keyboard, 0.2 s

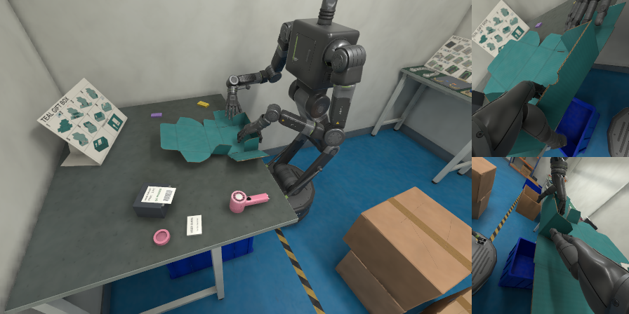R 5 766 1206, 0 98 -21, 2 -21 -98, 28, tips 56 104 74, 26 140 102, 3 153 102, -18 145 98, -40 123 85. L 95 752 947, 1 100 -1, 98 -2 -21, 96, tips 15 8 123, 21 -104 125, 4 -107 125, -13 -107 122, -28 -104 102. Base. Camera 1569, 1 68 73, 100 -2 0

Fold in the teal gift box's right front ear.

R> d9 s25 q9 L> middle 0 0 1
